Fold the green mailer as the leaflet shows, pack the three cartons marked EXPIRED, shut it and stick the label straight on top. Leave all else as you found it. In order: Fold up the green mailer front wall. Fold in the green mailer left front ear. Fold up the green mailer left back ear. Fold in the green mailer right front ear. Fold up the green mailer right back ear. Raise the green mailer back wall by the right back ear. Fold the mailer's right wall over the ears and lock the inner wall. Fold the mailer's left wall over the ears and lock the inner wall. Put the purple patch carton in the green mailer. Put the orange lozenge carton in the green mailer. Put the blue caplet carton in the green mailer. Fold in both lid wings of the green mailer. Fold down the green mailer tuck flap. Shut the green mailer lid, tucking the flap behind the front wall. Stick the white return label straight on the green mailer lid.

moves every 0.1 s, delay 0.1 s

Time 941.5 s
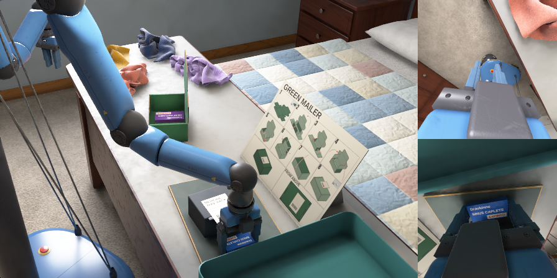C534 R518753487500600499409500459085e446679518 L345723694500600500593500464030e329684619

hold
hold
R501494498
R501487496
R500480493
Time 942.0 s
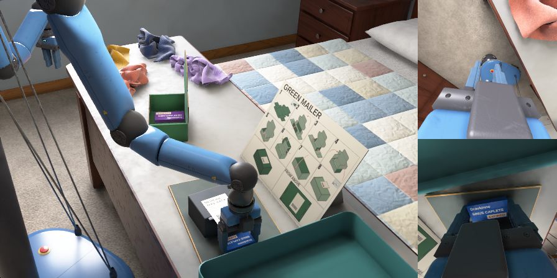C534 R518752487500600499409500459084e446679518 L345723694500600500593500464030e329684619

R500472493
R500457497
R497446505500499500500
R486455525500494500500
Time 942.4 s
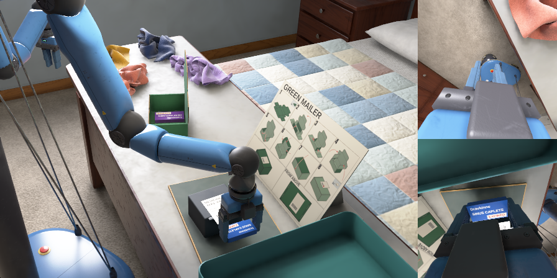C534 R518736485500600499409500459084e445679518 L345723694500600500593500464030e329684619

R476471544500490500500
R471486553500488501500
R470496556500487501500
R469501558501486500500
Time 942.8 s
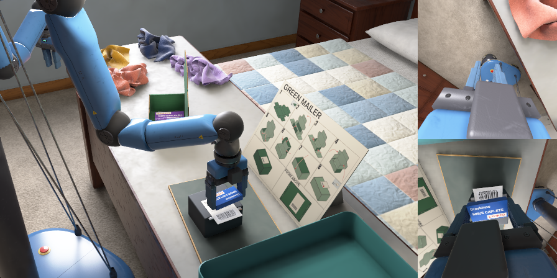C534 R508725504501600499416500445084e435684525 L345723694500600500593500464030e329684619

R468501558501486500500
R468501557501486500500
R469501557501486500500
R469501558500486500500
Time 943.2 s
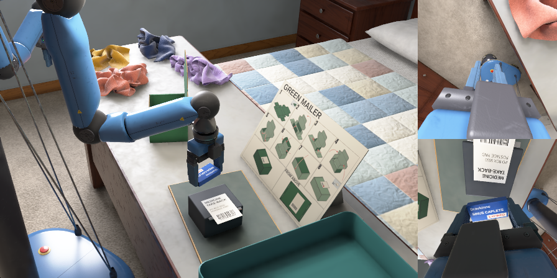C534 R494725529501600499430500429084e418687532 L345723694500600500593500464030e329684619

R469501558500487501500
R468501558501487501500
R468500558501486501500
R469500557501486501500
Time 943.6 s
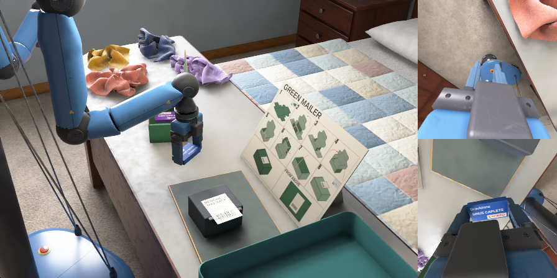C534 R481725554501600499445500416084e407687531 L345723694500600500593500464030e329684619

R469501557501487501500
R469501558501487500500
R471501559501486500500
R476502561501486501500
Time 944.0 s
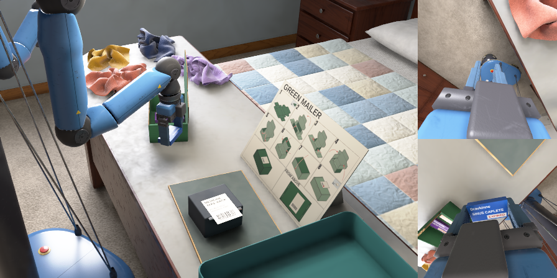C534 R467725579501600499464500407084e407687529 L345723694500600500593500464030e329684619

R481503563501487501500
R490505564501487501500
R497506565501486501500
R502506566501486500500
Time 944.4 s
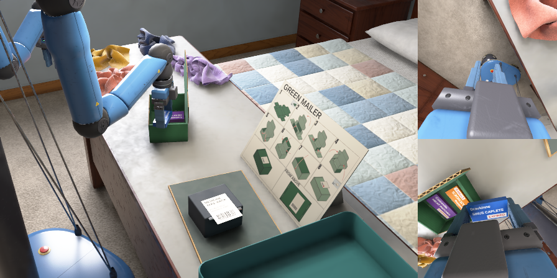C534 R461727606501600499483499401084e416686539 L345723694500600500593500464030e329684619

R503506566501486500500
R504506566501486500500
R504506561501487500500
R502503538501492500500
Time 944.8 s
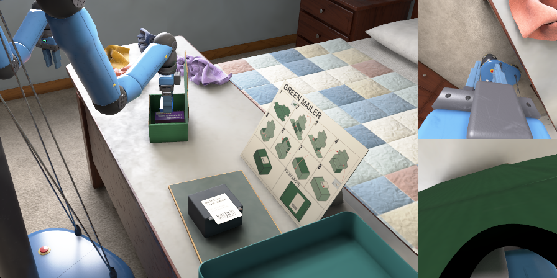C534 R462729635501600500504500400084e426681561 L345723694500600500593500464030e329684619

R500501514
hold
hold
R501516500
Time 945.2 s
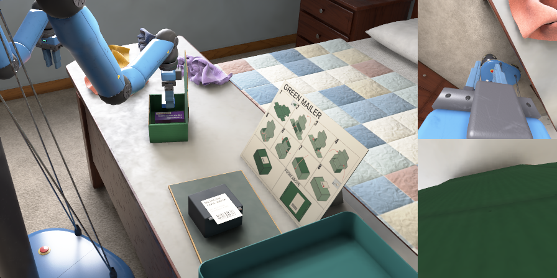C534 R462730641501600500509500400084e429678569 L345723694500600500593500464030e329684619

R501533501
R501539500500501500500
R501537500
R501528500
